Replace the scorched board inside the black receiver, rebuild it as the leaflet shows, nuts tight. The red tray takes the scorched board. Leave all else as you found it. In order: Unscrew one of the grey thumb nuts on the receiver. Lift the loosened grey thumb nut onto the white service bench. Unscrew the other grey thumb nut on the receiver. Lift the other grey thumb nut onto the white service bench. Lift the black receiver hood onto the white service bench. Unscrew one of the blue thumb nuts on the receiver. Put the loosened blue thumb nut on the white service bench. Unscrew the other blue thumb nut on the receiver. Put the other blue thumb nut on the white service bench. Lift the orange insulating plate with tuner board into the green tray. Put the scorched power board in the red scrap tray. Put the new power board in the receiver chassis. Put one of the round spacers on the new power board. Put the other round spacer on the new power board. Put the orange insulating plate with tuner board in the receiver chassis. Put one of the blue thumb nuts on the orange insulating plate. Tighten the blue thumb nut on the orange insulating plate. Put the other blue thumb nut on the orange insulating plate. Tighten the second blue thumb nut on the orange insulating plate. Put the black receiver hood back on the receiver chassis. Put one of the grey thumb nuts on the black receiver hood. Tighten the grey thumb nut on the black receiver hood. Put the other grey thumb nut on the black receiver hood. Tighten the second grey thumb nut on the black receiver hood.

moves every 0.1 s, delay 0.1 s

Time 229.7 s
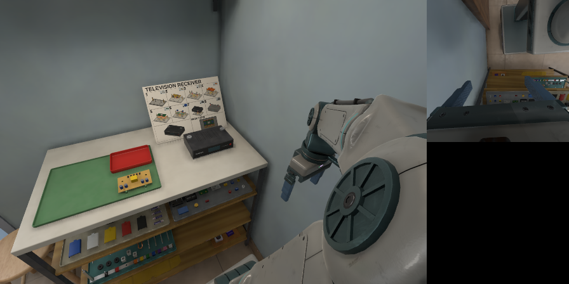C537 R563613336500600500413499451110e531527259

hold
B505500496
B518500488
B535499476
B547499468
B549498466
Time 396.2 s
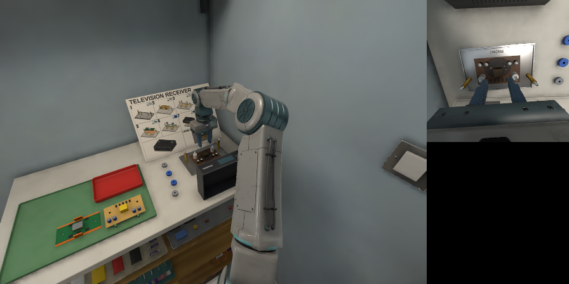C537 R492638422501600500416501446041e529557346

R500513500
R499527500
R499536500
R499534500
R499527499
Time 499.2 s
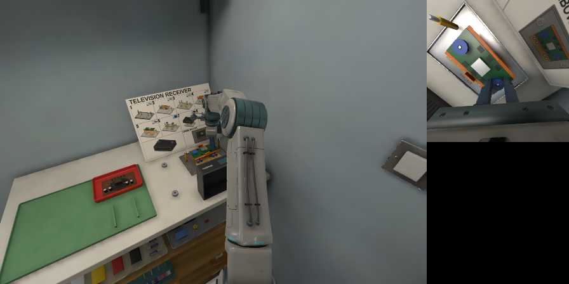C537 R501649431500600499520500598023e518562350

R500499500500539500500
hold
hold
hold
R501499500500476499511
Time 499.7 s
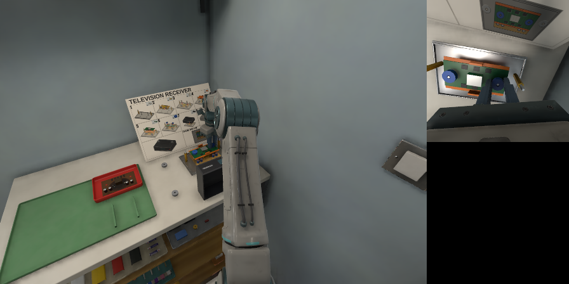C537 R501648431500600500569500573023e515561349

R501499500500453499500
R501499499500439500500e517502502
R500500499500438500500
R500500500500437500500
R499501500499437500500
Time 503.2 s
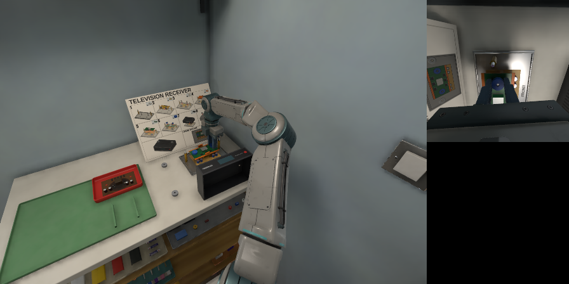C537 R501649431501600500550499413023e542576356

R500500500500563500500
R500500500501563500500
R500500500501562500500e490489496
R500499499500562500500
R500499499500562500500
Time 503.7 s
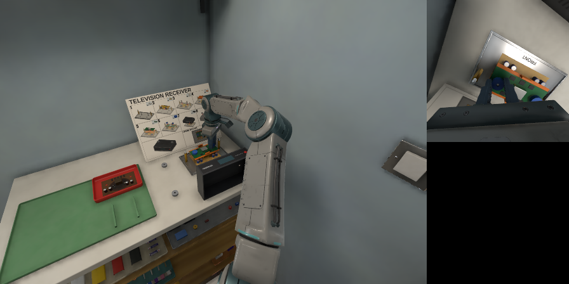C537 R501649431500600500448500415023e537571354

R500499499500563500500e488491497
R500499499500562500500
R500499499500562500500
R500499499500562500500
R500499499500563500500e487493497
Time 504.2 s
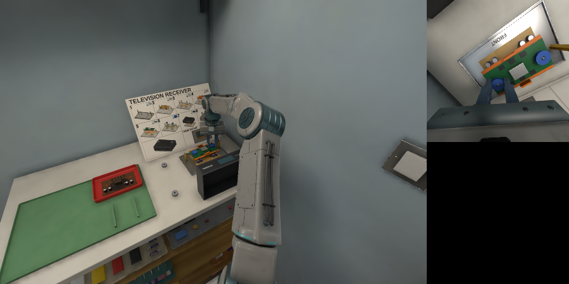C537 R501649431500600500400500494023e530566352

R500499499500563500500
R500499499501562500500
R500499499501562500500
R500499499500562500500e487495497
R500499500500563500500
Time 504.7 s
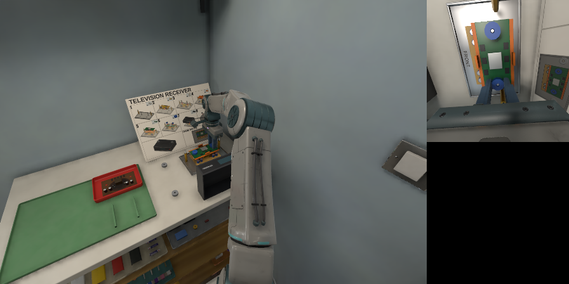C537 R501649431500600500457500590023e523563351

R500499500500562500500
R500499500500562500500
R500499500500558500500e488497498
R500499500500539500500
hold
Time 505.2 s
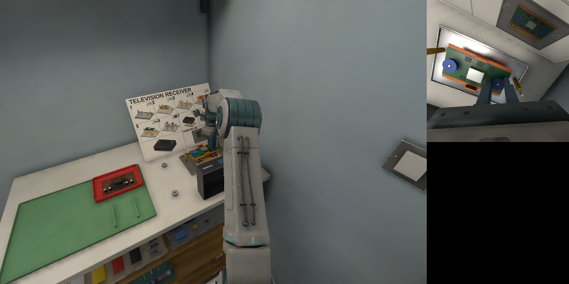C537 R501649431500600499558500582023e516561350

R500499500500503500500
hold
hold
R500499500500476500511
R500499500500452500500
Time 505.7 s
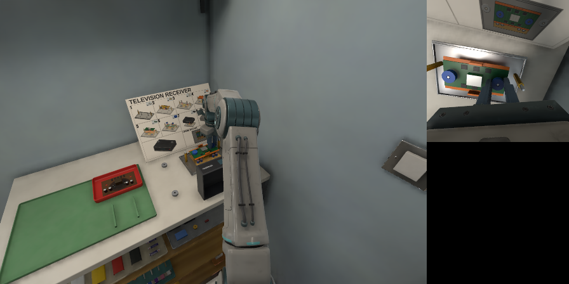C537 R501649431500600499568500573025e515561350

R501500499500439500500
R500501500500438500500e516504502
R500500500500438500500
R500500500500437500500
R500500500500437499500e516506503
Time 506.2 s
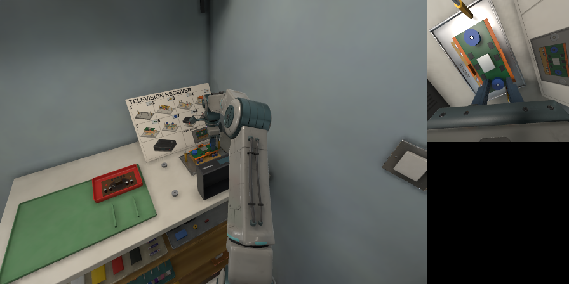C537 R501649431500600500471500596034e521562350

R500500499500438499500
R500500500499438500500
R500500500499438500500
R500501500499438500500e515509504
R500500500500438500500
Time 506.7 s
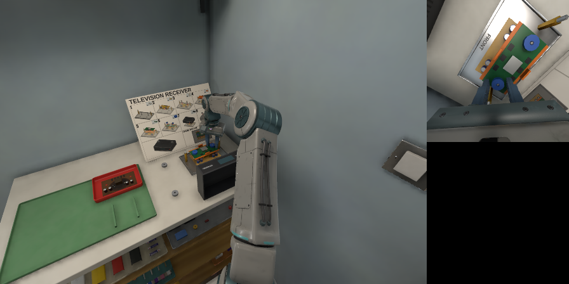C537 R501649431501600500402501520034e529565352

R500500500500438500500
R500500500500437500500
R500500499500437500500e514511504
R500501500500438500500
R500500500500438499500
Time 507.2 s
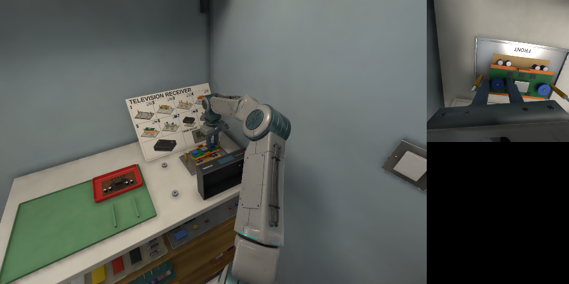C537 R501649431500600500436500423034e535569353

R499500500500438499500e511511504
R500500500500438500500
R501501500499438500500
R500500500499438500500
R499500500500437500500e509512504
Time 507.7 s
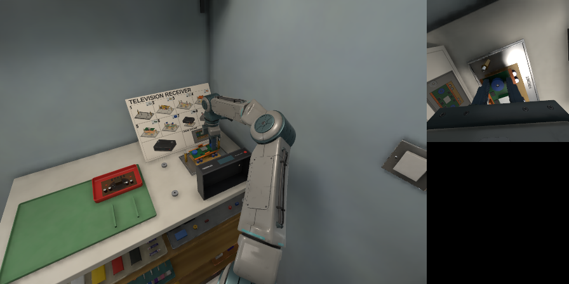C537 R501649431500600500526499404034e541575355

R500500500500437500500
R500500500500438500500
R499500500500438500500e507511503
R500500500500442500500
R501500500500461500500
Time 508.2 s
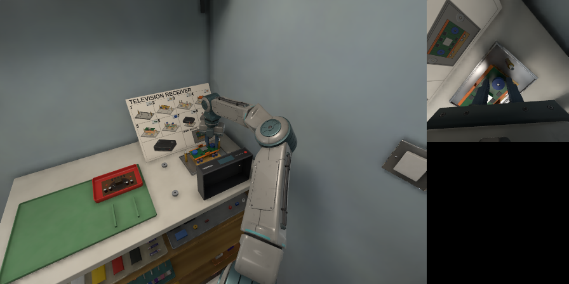C537 R501649431501600500599499488034e545580357

R500500500500487500486
R499500500500521500500e499498499
R500500500500547500500
R500500500500560500500
R500500500500562500496e493490497
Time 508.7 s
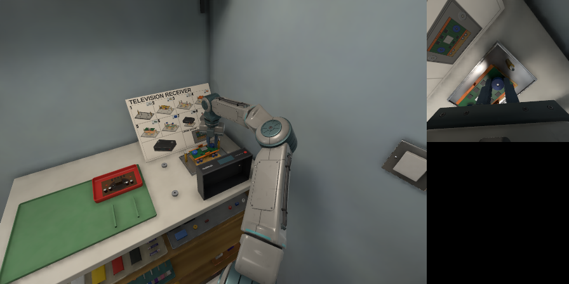C537 R501649431501600499598499481024e545581357

R500500500500562500500
R500500500501563500500
R500500500501563500500e492489497
R500500500500562500500
R500500500500562500500
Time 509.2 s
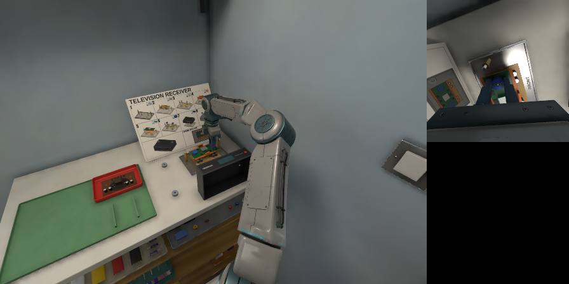C537 R501649431501600500530500405024e541575355

R500500500500562500500
R500500500500563500500e490490497
R500500500500563500500
R500500499500562500500
R500500499500562500500
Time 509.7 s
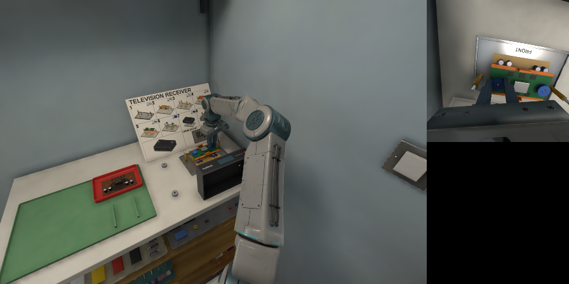C537 R501649431500600500423500436023e536570354

R500500499500562500500e488491496
R500500499500563500500
R500500499500562500500
R500500499500562500500e487493497
R500500499500562500500
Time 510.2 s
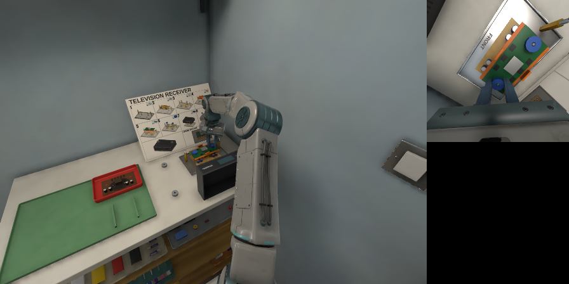C537 R501649431500600500407500536023e529566352

R500500499500563500500
R500500499500563500500e486494497
R500499499500562500500
R500499500500562500500
R500499500500562500500
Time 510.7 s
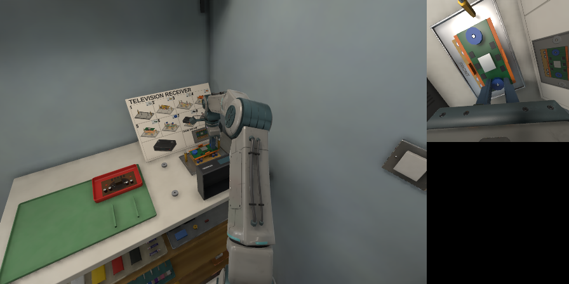C537 R501649431500600500488500599023e522563350

R500499500500562500500e486496498
R500499500500558500500
R500499500500539500500
R500499500500517499500
hold
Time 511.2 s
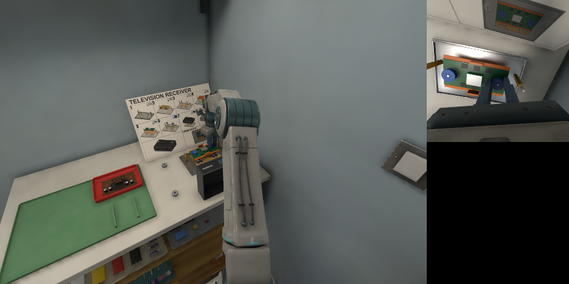C537 R501649431500600500568500573023e515561350

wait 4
R500498500
hold
hold
R500498500500476500511
R500498500500452500500e514502501
R501500500500438500500
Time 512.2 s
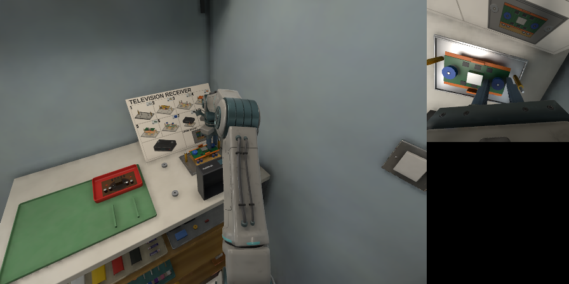C537 R501649431501600500553500585034e515561350

R501501500500438500500
R500501500500438500500
R499501499499438500500e516506503
R500501500499438500500
R500500500500438500500
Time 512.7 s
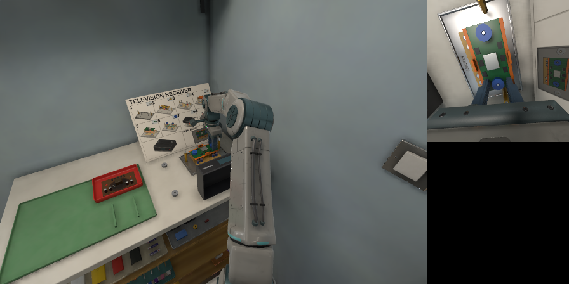C537 R501649431500600500451500587034e523563351

R500499500500438500500e515507503
R500500499500437499500
R500501500499437499500
R500500500499438500500e514509504
R500500500499438500500
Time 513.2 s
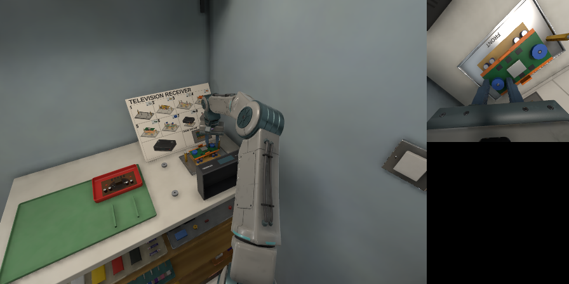C537 R501649431501600500400501498034e530566352

R501500500500438500500
R499500500500438500500e513510503
R500500500500438500500
R500501500500438500500
R500500500500437500500e511511503
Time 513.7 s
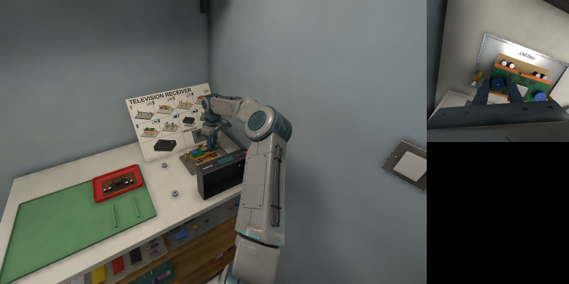C537 R501649431500600500453500412034e537571354

R499500499499437499500
R501501500499438499500
R500500500500438500500e510512504
R500500500500438500500
R500500500500438500500
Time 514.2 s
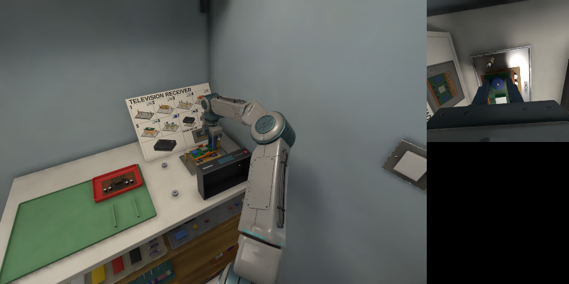C537 R501649431501600500556499417034e542576356

R499500500500438500500e508512504
R499500500499437500500
R501501500499441500500
R500500500500461500500
R500499499500488500486
